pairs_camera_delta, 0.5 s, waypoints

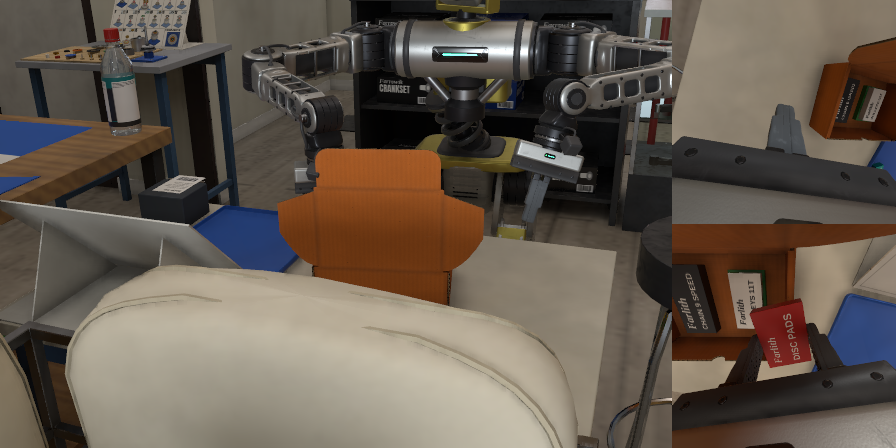R -15 2 1356, 4 92 39, -100 6 -4, 53. L 336 -16 1280, -26 95 17, -95 -28 11, 0. Base. Camera 640, -4 -92 -38

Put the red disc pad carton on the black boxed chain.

R: position x=+136 y=+23 z=-35 rotation rx=+0.2 ry=+11.5 rz=+4.8 grip=-6 | L: position x=+0 y=-1 z=+0 rotation rx=+0.0 ry=+0.0 rz=+0.1 | base forward=+0 left=+0 turn_left=+0.0
